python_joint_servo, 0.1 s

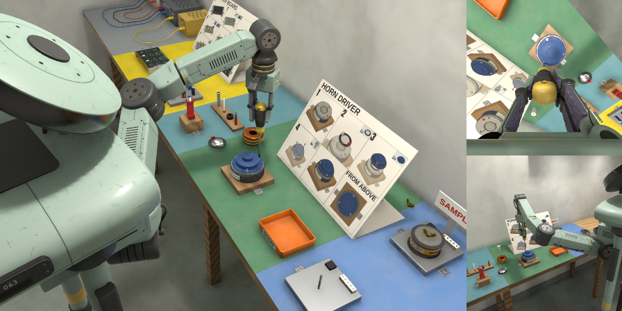R joints -59 107 74 77 76 109 132, 756 170 232, 0 0 -100, -42 91 0, 31. Torso joints 619. Base. Camera -5 -594 924, 51 60 -62, 76 -65 0
arm.servo_j([-1.025, 1.875, 1.294, 1.351, 1.319, 1.895, 2.303])
arm.gripper.move(0.031)
torso.move(0.619)
base.move(0.000, 0.000, 0.000)

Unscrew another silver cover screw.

arm.servo_j([-1.036, 1.899, 1.329, 1.359, 1.287, 1.864, 1.820])
arm.gripper.move(0.000)
